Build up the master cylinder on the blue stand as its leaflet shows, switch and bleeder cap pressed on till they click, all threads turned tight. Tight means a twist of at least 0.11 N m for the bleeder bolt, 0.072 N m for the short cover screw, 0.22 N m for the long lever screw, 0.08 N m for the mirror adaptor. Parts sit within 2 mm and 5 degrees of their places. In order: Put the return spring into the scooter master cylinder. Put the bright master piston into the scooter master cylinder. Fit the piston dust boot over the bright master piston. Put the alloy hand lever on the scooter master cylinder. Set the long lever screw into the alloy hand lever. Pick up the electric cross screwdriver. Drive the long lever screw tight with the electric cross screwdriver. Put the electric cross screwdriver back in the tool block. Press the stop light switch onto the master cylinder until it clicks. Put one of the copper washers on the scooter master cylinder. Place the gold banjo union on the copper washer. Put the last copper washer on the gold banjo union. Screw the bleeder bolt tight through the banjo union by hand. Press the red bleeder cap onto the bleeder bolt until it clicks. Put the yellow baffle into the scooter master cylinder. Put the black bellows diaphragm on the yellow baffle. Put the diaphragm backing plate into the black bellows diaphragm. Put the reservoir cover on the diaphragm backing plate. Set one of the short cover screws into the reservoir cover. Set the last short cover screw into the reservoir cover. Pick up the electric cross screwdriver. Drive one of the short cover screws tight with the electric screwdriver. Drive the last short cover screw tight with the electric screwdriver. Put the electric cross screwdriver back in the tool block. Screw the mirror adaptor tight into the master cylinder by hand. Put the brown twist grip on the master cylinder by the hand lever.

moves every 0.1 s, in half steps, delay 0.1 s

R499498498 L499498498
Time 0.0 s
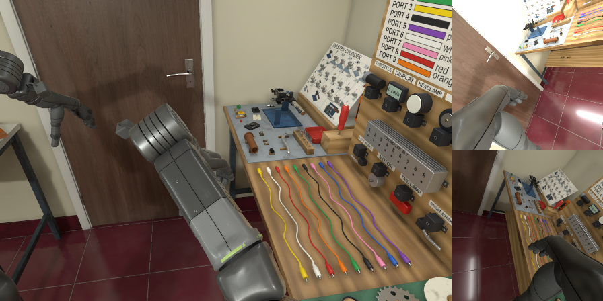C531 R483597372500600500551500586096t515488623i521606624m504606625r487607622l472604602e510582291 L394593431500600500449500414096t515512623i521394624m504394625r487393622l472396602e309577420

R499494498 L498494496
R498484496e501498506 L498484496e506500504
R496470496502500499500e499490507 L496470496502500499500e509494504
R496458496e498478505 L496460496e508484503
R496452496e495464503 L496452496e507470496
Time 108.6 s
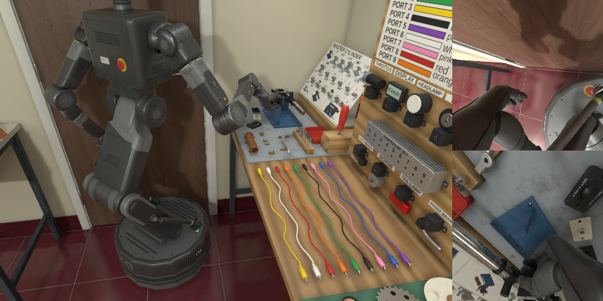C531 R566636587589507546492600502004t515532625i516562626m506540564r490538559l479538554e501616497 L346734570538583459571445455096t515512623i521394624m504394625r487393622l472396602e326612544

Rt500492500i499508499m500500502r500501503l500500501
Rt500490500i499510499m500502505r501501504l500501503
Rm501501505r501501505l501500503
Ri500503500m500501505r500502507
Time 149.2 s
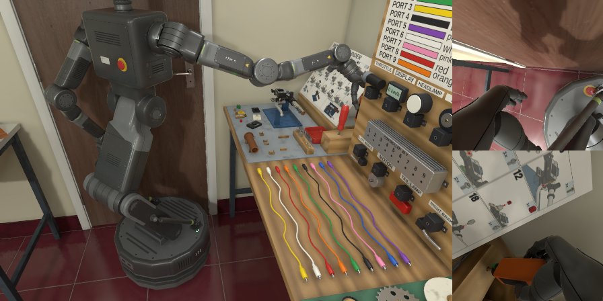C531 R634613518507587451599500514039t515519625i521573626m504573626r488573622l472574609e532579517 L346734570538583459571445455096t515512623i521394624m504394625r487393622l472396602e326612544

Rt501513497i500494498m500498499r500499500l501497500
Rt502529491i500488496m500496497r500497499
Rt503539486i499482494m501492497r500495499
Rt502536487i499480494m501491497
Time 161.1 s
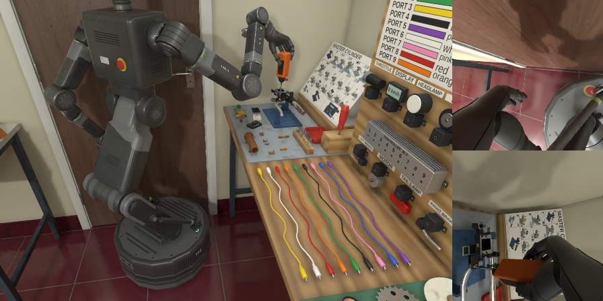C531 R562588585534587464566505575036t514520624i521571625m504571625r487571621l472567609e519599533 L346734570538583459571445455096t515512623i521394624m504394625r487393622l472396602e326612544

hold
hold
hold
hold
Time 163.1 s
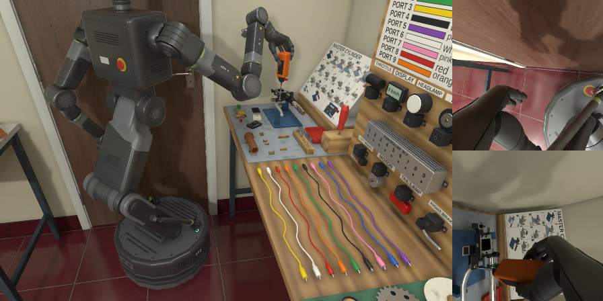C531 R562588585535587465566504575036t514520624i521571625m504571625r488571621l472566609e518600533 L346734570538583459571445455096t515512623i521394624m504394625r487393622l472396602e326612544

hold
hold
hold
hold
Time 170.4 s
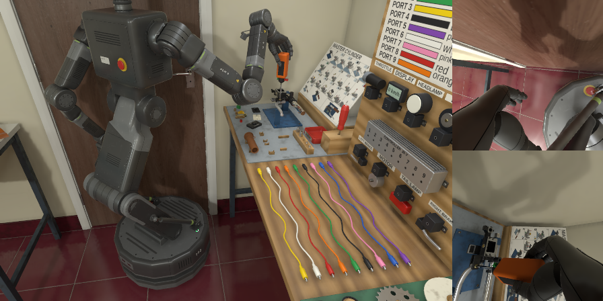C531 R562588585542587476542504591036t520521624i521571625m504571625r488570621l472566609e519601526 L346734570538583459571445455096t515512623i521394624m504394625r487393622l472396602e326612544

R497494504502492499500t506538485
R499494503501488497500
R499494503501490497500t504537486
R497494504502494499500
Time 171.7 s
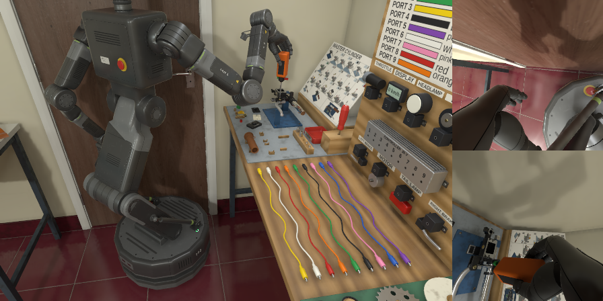C531 R562587585545587481535502594035t521522624i520572626m503571625r488569621l472566609e519602524 L346734570538583459571445455096t515512623i521394624m504394625r487393622l472396602e326612544

R499498503
hold
R497496504t497536487
R497490504
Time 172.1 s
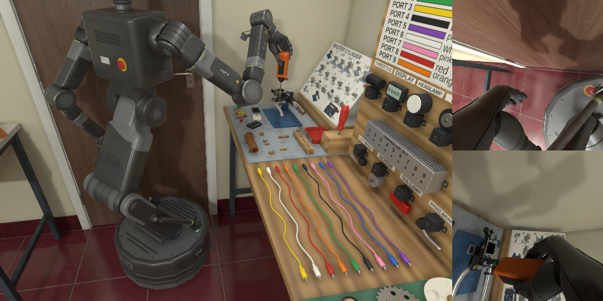C531 R562588585545587481535502594035t519521624i520572626m504571625r488570621l472566609e518602524 L346734570538583459571445455096t515512623i521394624m504394625r487393622l472396602e326612544

R499480503
R499472503
R499470503498498501500
R500478504t497536487
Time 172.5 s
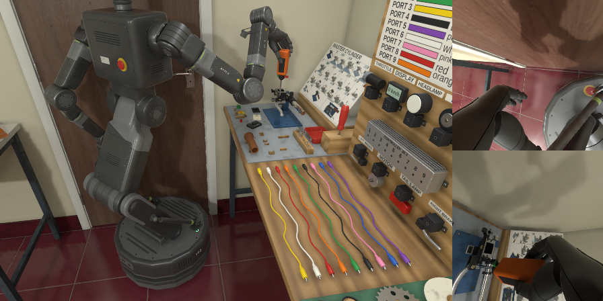C531 R562583585545587481535503594036t518521624i520572626m504571626r488570621l472566609e520599526 L346734570538583459571445455096t515512623i521394624m504394625r487393622l472396602e326612544

R499488503
hold
hold
hold
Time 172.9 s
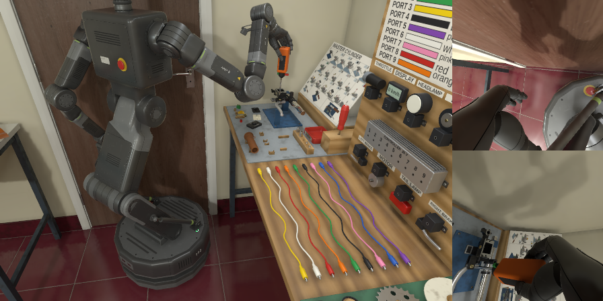C531 R561582585545587481534503594036t516521624i520572626m504572626r488571621l472566609e521598527 L346734570538583459571445455096t515512623i521394624m504394625r487393622l472396602e326612544

R523500484503510501500
R547502461504518503500
R569504441504526503500
R573502437502528504500
R575502436502532504500
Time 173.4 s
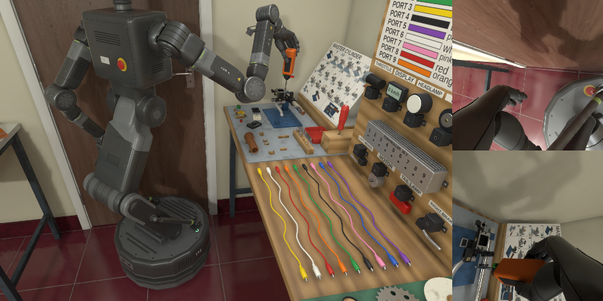C531 R571583576541589477546502589036t516521624i520572626m504572626r488571621l472566609e522598521 L346734570538583459571445455096t515512623i521394624m504394625r487393622l472396602e326612544

R575502436502532504500
R573502437504532503500
R574502434503534501500
R572502435501534502500t498537487
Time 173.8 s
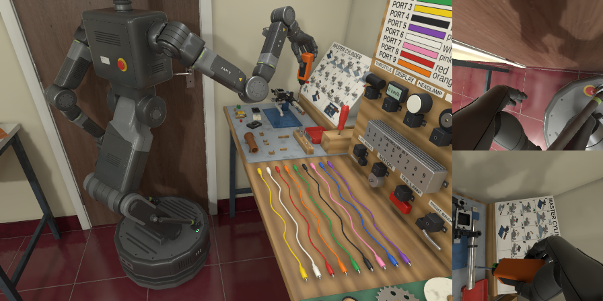C531 R586584563532590471564502577036t516521624i520572626m504572626r488571621l472566609e524595516 L346734570538583459571445455096t515512623i521394624m504394625r487393622l472396602e326612544

R573502437498534501500
R575502436498534501500
R575504436497534499500
R573504437496534497500
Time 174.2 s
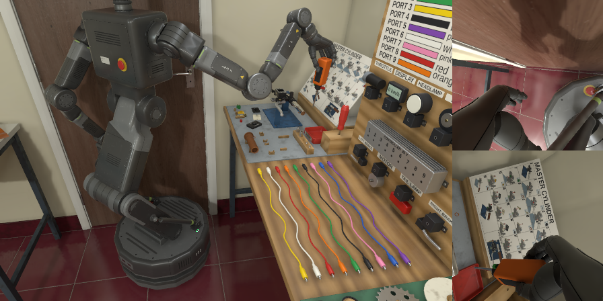C531 R600586549523591464580503560036t515520624i520571626m504572626r488572621l472566609e527590514 L346734570538583459571445455096t515512623i521394624m504394625r487393622l472396602e326612544

R573506437496534497500
R575506436496534497500
R575508436495532498500
R573510437494532496500
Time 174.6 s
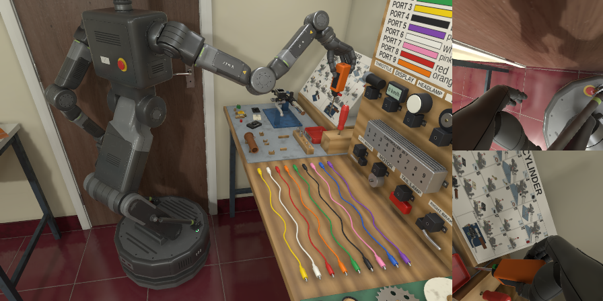C531 R615588536515590459592504540036t514520624i520571626m504571626r488572621l472566609e530583514 L346734570538583459571445455096t515512623i521394624m504394625r487393622l472396602e326612544

R572512437493532495500
R567512442493528495500
R560514450494522496500
R545512464496516496500
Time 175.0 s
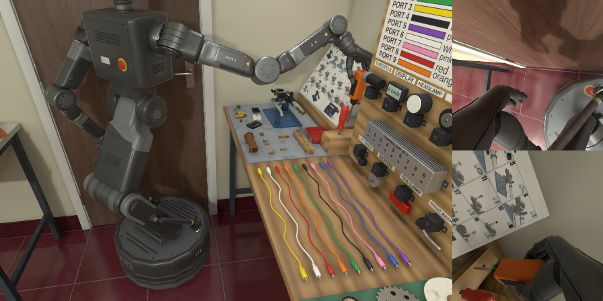C531 R629591523507588453598503520036t514520624i520571626m504571626r488572621l472566609e534573517 L346734570538583459571445455096t515512623i521394624m504394625r487393622l472396602e326612544

R531510478496510496500
R516502492
R504498500
R498496505499500498500
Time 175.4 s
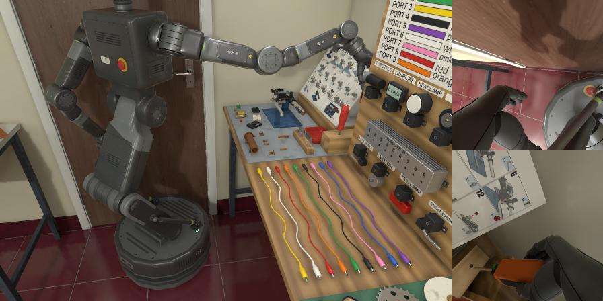C531 R634593518505587451599502514036t514520624i520571626m504571626r488572621l472566609e535569519 L346734570538583459571445455096t515512623i521394624m504394625r487393622l472396602e326612544

hold
hold
R499508507t501537486i500478493m501489496r501496500
R500518509499500498500
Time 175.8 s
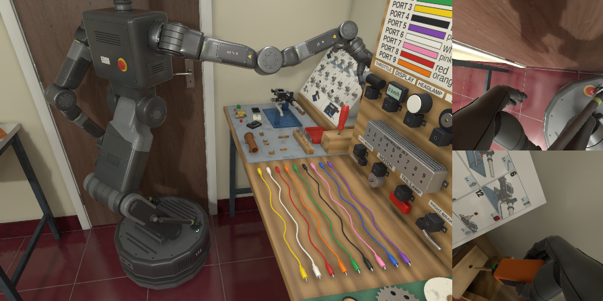C531 R634594518505587451599502514036t514520624i520571626m504571626r488572621l472566609e535569519 L346734570538583459571445455096t515512623i521394624m504394625r487393622l472396602e326612544

R500524509
R498520505
R497518504
R497514504
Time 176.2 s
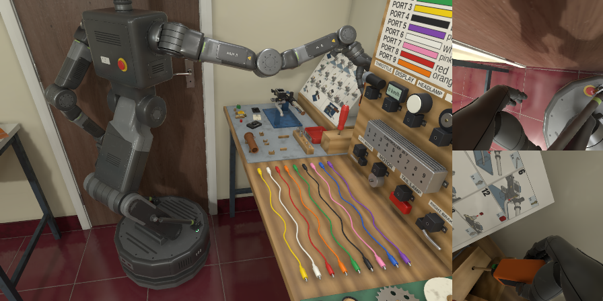C531 R634599519506587451599501514036t514520624i521571626m504572626r488572622l472567609e534572519 L346734570538583459571445455096t515512623i521394624m504394625r487393622l472396602e326612544

R499508503
hold
Rt502537486r500495499
hold
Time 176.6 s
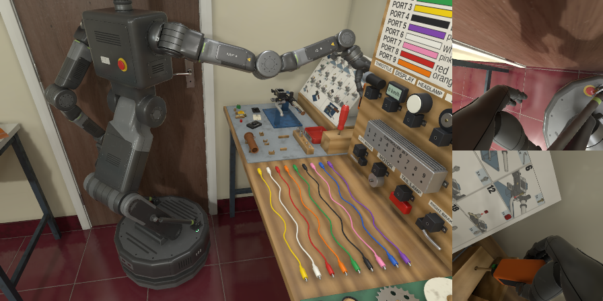C531 R634601519506587451599501514036t514520624i521571626m504572626r488572622l472567609e534573519 L346734570538583459571445455096t515512623i521394624m504394625r487393622l472396602e326612544

hold
hold
hold
R497494504
hold
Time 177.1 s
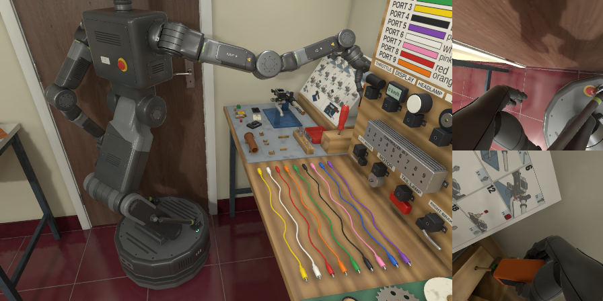C531 R634601519506587451599501514036t515520624i521571626m504572625r488572622l472567609e534573519 L346734570538583459571445455096t515512623i521394624m504394625r487393622l472396602e326612544

hold
hold
R497520504
R498544505
R498556505500500500500
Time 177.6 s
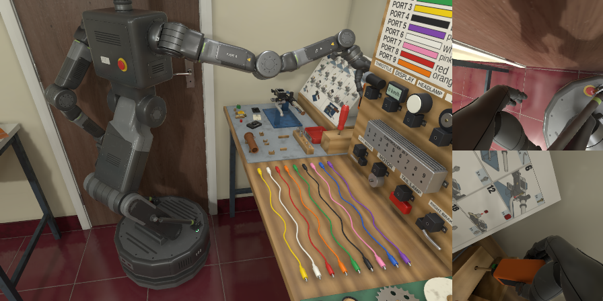C531 R634603519506587451599501514036t515520624i521571626m504572625r488572622l472567609e533575518 L346734570538583459571445455096t515512623i521394624m504394625r487393622l472396602e326612544

R499546503
R499532503
R499520503
R499508503t502537487
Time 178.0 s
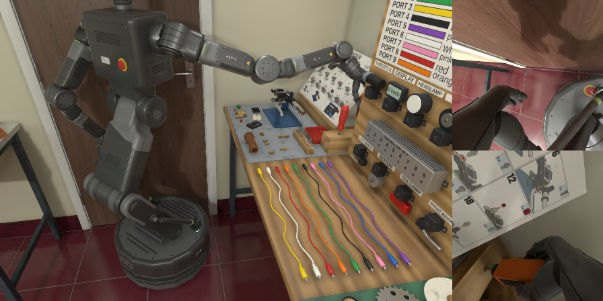C531 R634612519506587451599501514036t515520624i521571626m504571625r488572622l472566609e532577518 L346734570538583459571445455096t515512623i521394624m504394625r487393622l472396602e326612544

hold
hold
R498496505
hold
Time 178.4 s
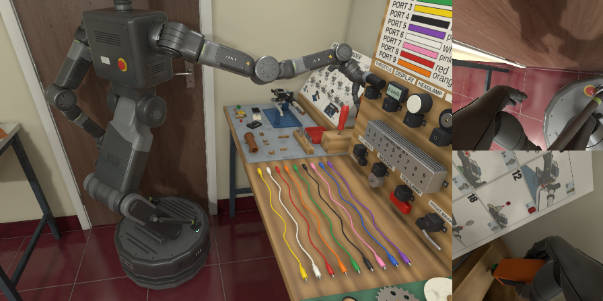C531 R634613519506587451599501514036t515520624i521571626m504571625r488572622l472566609e532578518 L346734570538583459571445455096t515512623i521394624m504394625r487393622l472396602e326612544

hold
R499498503t501529492i500484496m500491498r500496499
Rt500510498i500494499m500497499r500499500
Rt500499500i500501500m500501500r500501500l500501500
Rt500499500r500502500l500502500
Rt500499500i500502500m500502500r500502500l500503500
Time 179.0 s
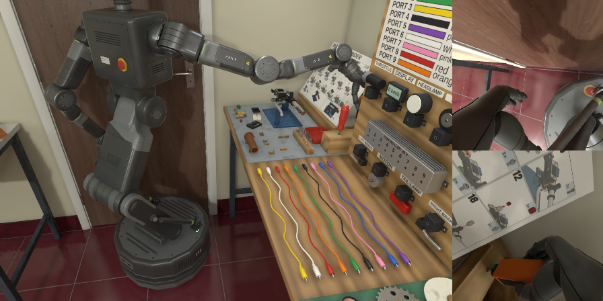C531 R634613519506587451599501514040t516518624i521572626m504573626r488572622l472567609e532578518 L346734570538583459571445455096t515512623i521394624m504394625r487393622l472396602e326612544

Rt500499500i500502500m500502500r500503500l500503500
Rt499495500i500505500m500505500r500506500l500507500
Rt499491500i500510500m500510500r500510500l501513500
Ri500509500m500510500r500509500l501514500
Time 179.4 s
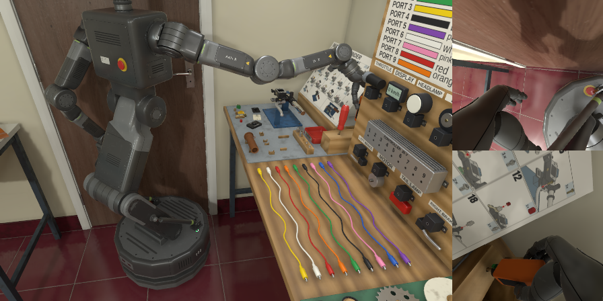C531 R634613519506587451599501514051t515513625i521578626m504579626r488579622l472576609e532577518 L346734570538583459571445455096t515512623i521394624m504394625r487393622l472396602e326612544

R499498503m500506500
Rt500499500l500504500
Rl500503500
R499494503
R499478507
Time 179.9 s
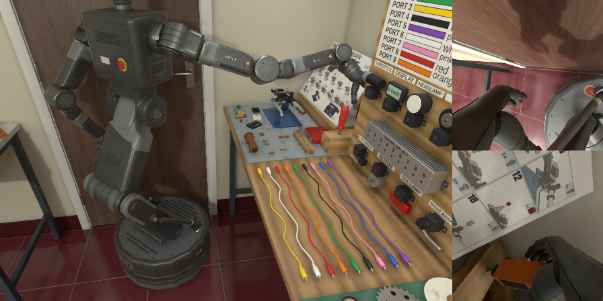C531 R634613519506587451599501514061t515509625i521584626m504584626r488585622l473587609e532577518 L346734570538583459571445455096t515512623i521394624m504394625r487393622l472396602e326612544

R497458513
R498444519
R496442524
R496442531
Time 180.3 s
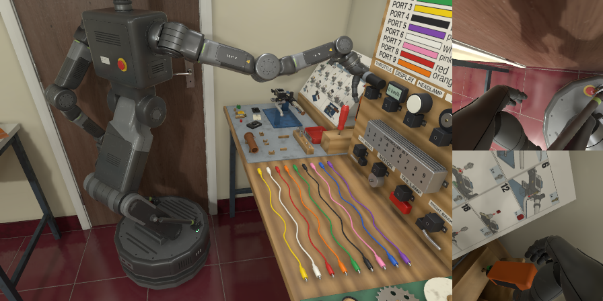C531 R634604521506587451599501514060t515509625i521584626m504584626r488585622l473587609e533574520 L346734570538583459571445455096t515512623i521394624m504394625r487393622l472396602e326612544

R496444536
R496454533
R496466524
R497482513
